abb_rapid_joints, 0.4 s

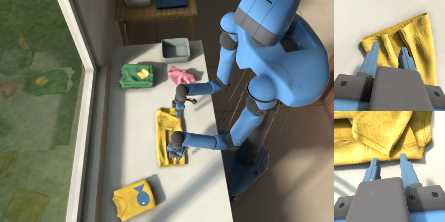R joints -18 -5 123 -2 -111 20, 398 -120 85, 14 0 -99, -4 -100 -1, 40. L joints -6 5 109 -1 -109 58, 474 176 68, 9 0 -100, 79 -61 7, 40. Torso joints 668. Base. Camera 585 935 1676, -6 -56 -83, -98 18 -5
T_ROB_R: MoveAbsJ [-18.2,-5.0,123.4,-2.5,-110.9,19.7], vmax, fine, tool0;
T_ROB_R: g_MoveTo 39.9;
T_ROB_L: MoveAbsJ [-6.2,5.5,108.7,-0.7,-109.1,58.0], vmax, fine, tool0;
T_ROB_L: g_MoveTo 39.9;
Set_torso [667.7];
Set_base [0.0,0.0,0.0];

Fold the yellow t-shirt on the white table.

T_ROB_R: MoveAbsJ [-20.0,-3.2,122.7,-3.4,-110.1,4.2], vmax, fine, tool0;
T_ROB_L: MoveAbsJ [-5.6,3.4,112.1,-0.3,-108.8,42.7], vmax, fine, tool0;
Set_base [-0.1,-0.1,0.0];
